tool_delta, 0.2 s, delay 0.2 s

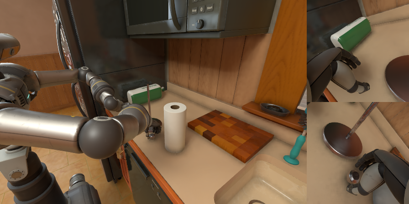R -39 500 639, 0 100 0, 56 0 83, 44, tips 12 11 104, 18 68 105, 3 68 105, -10 68 103, -23 69 92. L -161 462 801, 35 92 17, -3 19 -98, 46, tips 13 -10 105, 18 -68 106, 3 -69 105, -10 -69 102, -23 -71 91. Camera 1440, -2 43 90, 100 6 0

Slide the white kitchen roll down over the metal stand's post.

R508497442497503506502t501499500i500501500r500501500l499502500 L500500500500500500501t500500500m500500500r500500500l500500500
